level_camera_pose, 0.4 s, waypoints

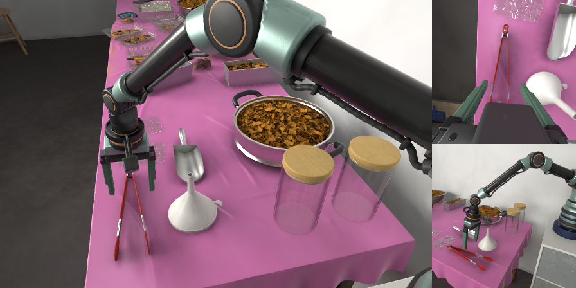R -183 489 490, -10 99 9, 97 8 23, 73. Camera 582, 0 60 80, 100 0 0
R454622372490599509597508523073

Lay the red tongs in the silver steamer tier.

R451640374489599509597509522073
